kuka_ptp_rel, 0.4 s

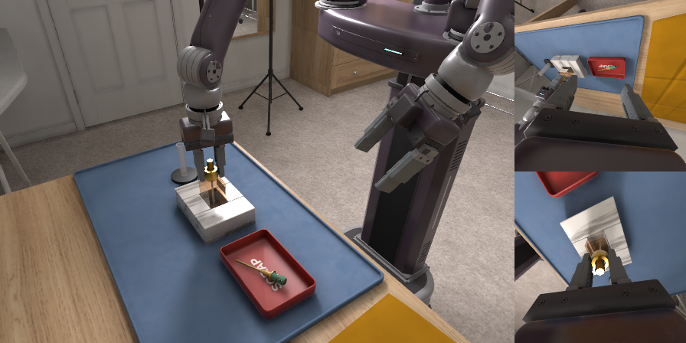R joints -19 67 11 65 0 38 121, 537 -28 872, 0 0 -100, 98 -22 0, 31. L joints 32 -19 88 83 61 35 -105, 376 252 990, 39 -35 -85, 37 90 -21, 80. Torso joints 803. Base. Camera 800 572 1323, -44 -69 -57, -84 54 -1

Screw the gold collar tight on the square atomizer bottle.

R: PTP_REL {A1 -0.01, A2 -0.30, A3 0.48, A4 -0.09, A5 0.03, A6 -0.14, A7 31.72}
R: GRIP(0.0)
